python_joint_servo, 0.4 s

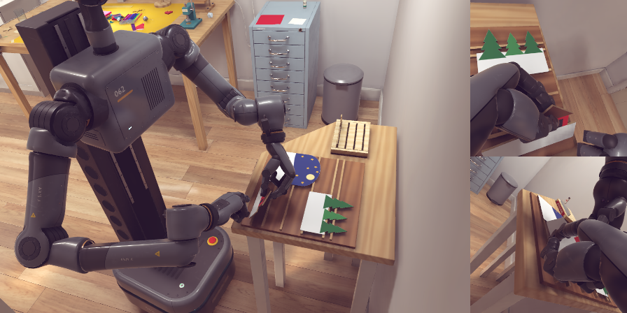R joints 7 47 -20 106 -89 57 112, 458 -99 26, 18 28 -94, 16 94 31, 0, tips 35 77 94, 29 110 121, 6 40 65, -13 37 59. L joints 25 21 -31 117 40 -86 85, 518 -31 88, -27 -71 -65, -87 -11 48, 0, tips 17 -40 123, 24 -55 124, 6 -53 124, -13 -40 64. Torso joints 574. Base. Camera 836 -617 805, -43 62 -65, 87 48 -11
right.servo_j([0.120, 0.823, -0.340, 1.848, -1.546, 1.004, 1.961])
right.gripper.move(0.000)
right.move_thumb(0.035, 0.077, 0.094)
right.move_index(0.029, 0.110, 0.121)
right.move_middle(0.006, 0.040, 0.065)
right.move_ring(-0.013, 0.037, 0.059)
left.servo_j([0.437, 0.369, -0.547, 2.037, 0.700, -1.493, 1.475])
left.gripper.move(0.000)
left.move_thumb(0.017, -0.040, 0.123)
left.move_index(0.024, -0.055, 0.124)
left.move_middle(0.006, -0.053, 0.124)
left.move_ring(-0.013, -0.040, 0.064)
torso.move(0.574)
base.move(0.000, 0.000, 0.000)

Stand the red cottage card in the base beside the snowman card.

right.servo_j([0.140, 0.822, -0.342, 1.839, -1.542, 1.011, 1.971])
right.move_thumb(0.036, 0.077, 0.094)
right.move_index(0.029, 0.110, 0.120)
right.move_middle(0.006, 0.041, 0.065)
left.servo_j([0.489, 0.433, -0.427, 1.986, 0.784, -1.492, 1.361])
left.move_thumb(0.020, -0.064, 0.112)
left.move_index(0.023, -0.044, 0.119)
left.move_middle(0.006, -0.042, 0.118)
left.move_ring(-0.013, -0.040, 0.059)
